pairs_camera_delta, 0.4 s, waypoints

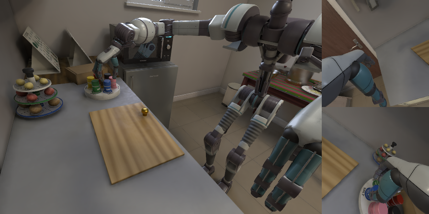R -297 -169 887, -10 84 53, -81 24 -53, 48, tips 21 24 153, 30 92 155, 6 92 155. L 223 118 293, -10 84 53, 78 -26 56, 119, tips 22 14 152, 30 -130 154, 6 -130 154. Base. Camera 1311, 10 -84 -53

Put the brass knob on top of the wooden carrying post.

R: position x=+120 y=+80 z=-59 rotation rx=+0.9 ry=-6.5 rz=-4.3 grip=+1 thumb thumb_x=+0 thumb_y=+0 thumb_z=+0 index index_x=+0 index_y=+0 index_z=+0 middle middle_x=+0 middle_y=+0 middle_z=+0 | L: position x=+0 y=-1 z=+0 rotation rx=+0.0 ry=+0.0 rz=+0.1
